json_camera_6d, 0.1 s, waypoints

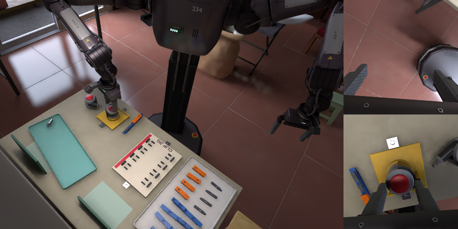R -279 -45 1060, -11 63 77, -68 -61 41, 47. L 462 79 917, -12 63 77, -97 -24 5, 110. Base. Camera 908, 10 -63 -77
{"right": {"position": [-0.279, -0.045, 1.060], "rotation": [-0.728, 0.477, -0.493, -0.678, -0.611, 0.408], "gripper": 0.047}, "left": {"position": [0.462, 0.079, 0.917], "rotation": [-0.215, 0.739, -0.639, -0.970, -0.240, 0.049], "gripper": 0.110}, "base": [0.000, 0.000, 0.000]}

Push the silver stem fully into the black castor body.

{"right": {"position": [-0.313, -0.047, 1.043], "rotation": [-0.658, 0.524, -0.541, -0.745, -0.561, 0.362], "gripper": 0.028}, "left": {"position": [0.445, 0.073, 0.919], "rotation": [-0.225, 0.739, -0.635, -0.969, -0.241, 0.063], "gripper": 0.070}, "base": [0.000, 0.000, 0.000]}
